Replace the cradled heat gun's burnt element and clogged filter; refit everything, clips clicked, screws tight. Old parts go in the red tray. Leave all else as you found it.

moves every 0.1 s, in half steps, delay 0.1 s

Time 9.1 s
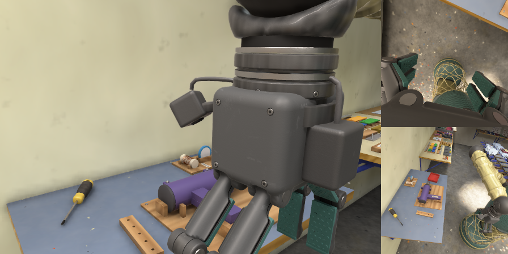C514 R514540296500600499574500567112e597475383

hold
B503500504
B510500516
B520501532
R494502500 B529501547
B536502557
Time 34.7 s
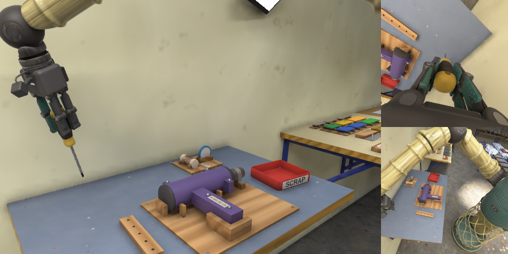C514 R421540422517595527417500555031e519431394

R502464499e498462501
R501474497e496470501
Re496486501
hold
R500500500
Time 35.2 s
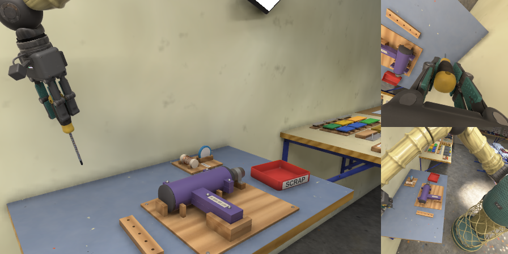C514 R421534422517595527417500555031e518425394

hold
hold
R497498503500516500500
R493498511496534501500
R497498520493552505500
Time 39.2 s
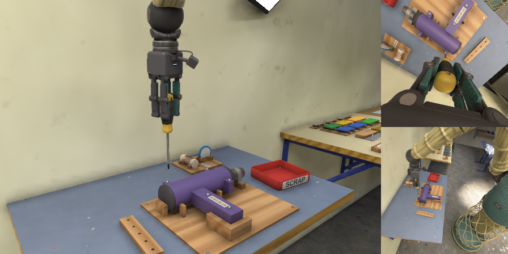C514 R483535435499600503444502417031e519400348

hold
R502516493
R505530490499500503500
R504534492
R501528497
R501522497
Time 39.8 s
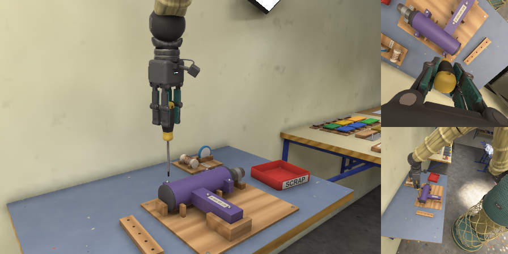C514 R484542433498600502444501417031e518401351

R499514498
R500506500
hold
hold
hold
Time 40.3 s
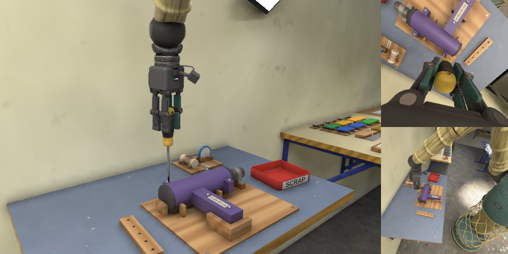C514 R484544433498600502444501417031e517402352

hold
hold
R501498497
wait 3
R500500500
R498506501
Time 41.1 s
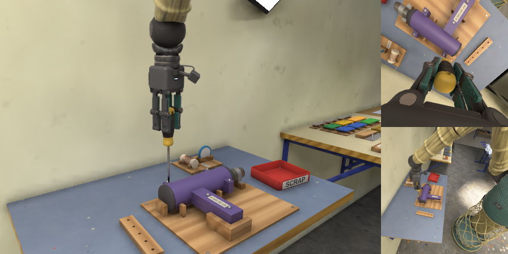C514 R484544433498600502444501417031e517402352

R498508501
R500508500
R500508500
R501508497
R499498498
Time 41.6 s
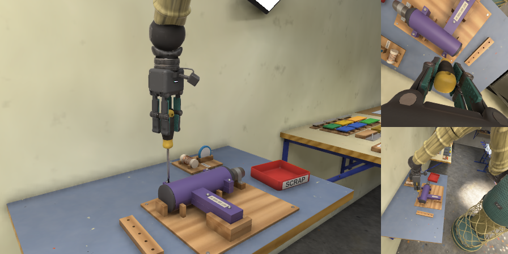C514 R484546433498600502444501417031e516403353

R500498500
hold
hold
hold
hold
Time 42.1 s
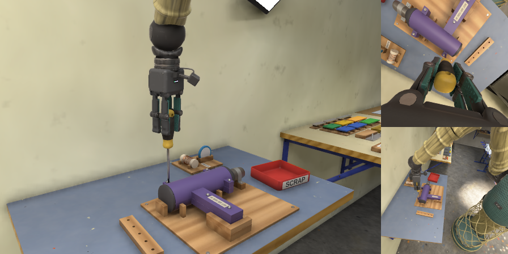C514 R484546433498600502444501417031e516403353

R499494498
R500488500
R496488506
R491492512
R493498509
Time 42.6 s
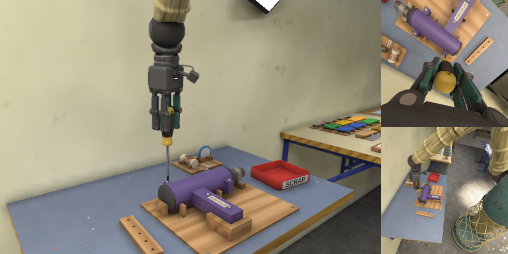C514 R483544435498600502444501417031e516403352

R495502504
R499506498
R501508497
hold
hold
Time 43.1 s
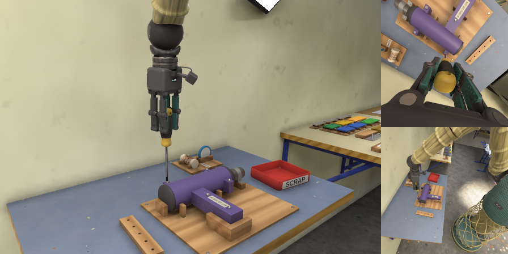C514 R482545435499600502444501417031e516404353

hold
hold
R496504499499472498500
R494506500499440496500
R496506499499410498500
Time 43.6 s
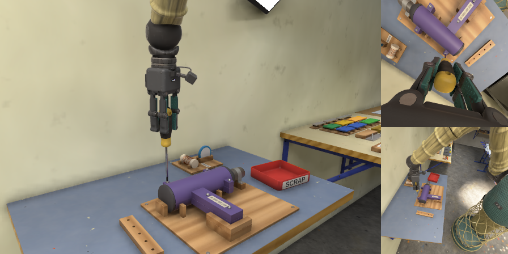C514 R481545435501600502463502407031e517403355

R501506497498390501500
R503506497498380501500e571468581
R503506497500378500500
R503506497500378500500
R505506496501378502500
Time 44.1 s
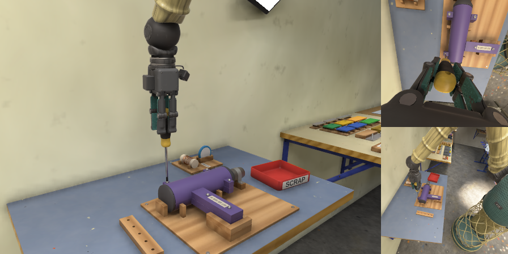C514 R482545433500600501563500423031e533396373

R506504498501378502500e577492585
R506504500501378502500
R505504502499378503500
R505504502499380503500
R505504502499380503500
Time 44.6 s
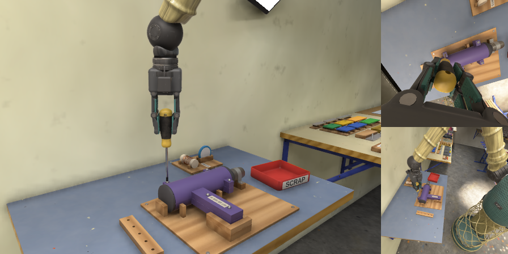C514 R484545433500600500597500523031e551396393

R506504504499382503500e574524588
R504504505498406501500
R503504503498436501500
R501504502499466503500e527516533
hold
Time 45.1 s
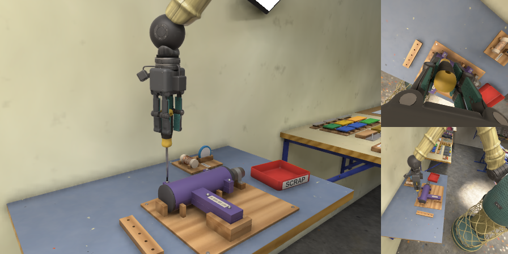C514 R485545434500600499557501582031e563400407

hold
hold
R502504499503470503500
R507506502506438506500
R506506506505410507500e562530561
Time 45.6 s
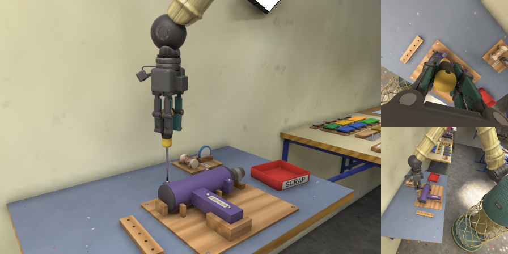C514 R485545433499600501537500593031e567401410

R504506511501390504500e573550580
R499506515501384502500e570562583
R497506514501384502500
R493506511501384504500
R493506509503384503500
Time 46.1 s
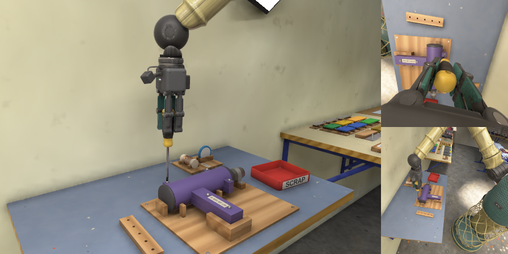C514 R485545436499600497439502579031e583416430

R490506508501386504500e535562549
R489506506501390504500e529560545
R491506503501390504500e522556539
R490506501501390504500
R489506498501390504500
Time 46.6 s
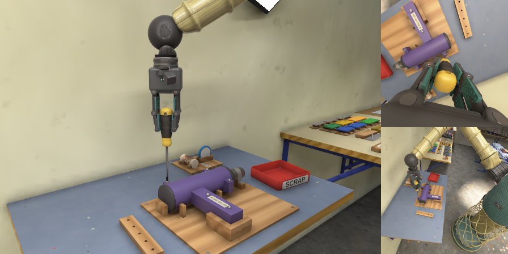C514 R483545437502600496401502488031e588430439

R490506495501390504500e508540523
R492506496499398504500e510540522
R495506498499418503500
R495506498499442503500
R497506497499470503500
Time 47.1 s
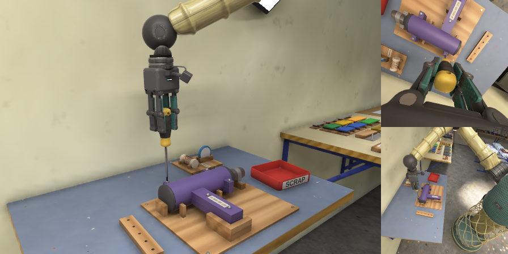C514 R481545436504600498441501420031e588436443

hold
hold
R500496500501500502500
R502486499501508502500
R503484501501546502500e509488495
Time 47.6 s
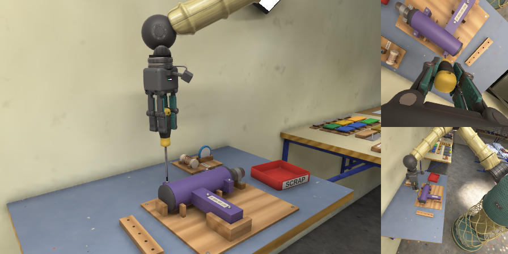C514 R481544436504600498442501418031e589436443

R507490502500586500500e503480490
R507498502500606500500e499472485
R508500504500610500500
R509498501500610500500
R510496499498610501500e498458475
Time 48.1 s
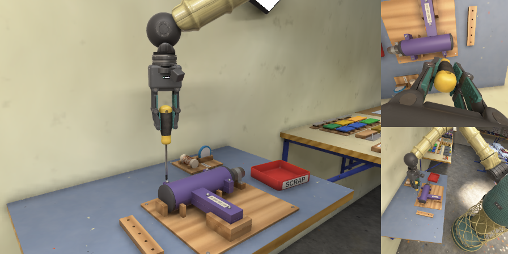C514 R483543437501600496400501497031e589428439

R511496494501610502500e494458472
R509498495500610500500
R506498494500612500500
R505498490498614501500
R504496488500614500500e462436441
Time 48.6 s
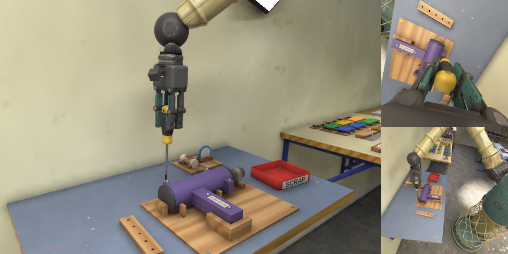C514 R485544436497600497446501584031e584414428

R504496488500614500500
R500498489500616500500
R499498490499616503500
R496496489501616502500e430450417
R494496489500616500500e425458414
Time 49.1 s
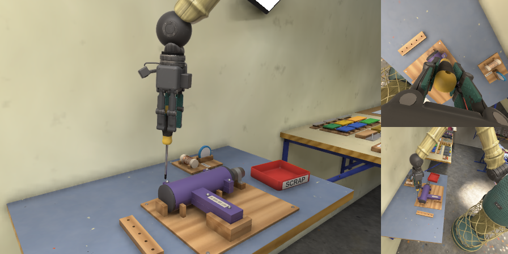C514 R485543433495600502549501587031e568399408

R493498492498616501500
R491500493498614501500
R490498495500614500500
R490498497500616500500
R489498500501616502500e428500424
